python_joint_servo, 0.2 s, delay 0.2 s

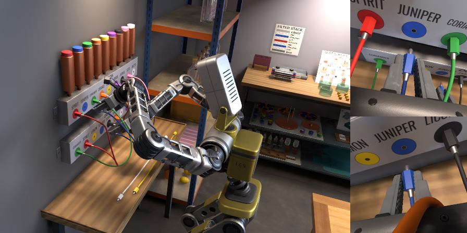R joints 114 4 -109 89 63 -63 -82, 560 73 193, 76 13 -64, 6 -99 -12, 17. L joints 131 45 -99 98 80 -79 -123, 550 217 383, 76 5 -65, 7 -100 0, 17. Torso joints 306. Base. Camera -162 1294 1038, 29 -84 -46, -92 -37 10
right.servo_j([1.997, 0.065, -1.910, 1.555, 1.098, -1.103, -1.438])
right.gripper.move(0.017)
left.servo_j([2.294, 0.790, -1.724, 1.704, 1.401, -1.372, -2.154])
left.gripper.move(0.017)
torso.move(0.306)
base.move(0.000, 0.000, 0.000)

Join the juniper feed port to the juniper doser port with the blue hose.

right.servo_j([1.997, 0.053, -1.932, 1.493, 1.121, -1.060, -1.477])
right.gripper.move(0.000)
left.servo_j([2.274, 0.762, -1.728, 1.639, 1.394, -1.349, -2.183])
left.gripper.move(0.000)
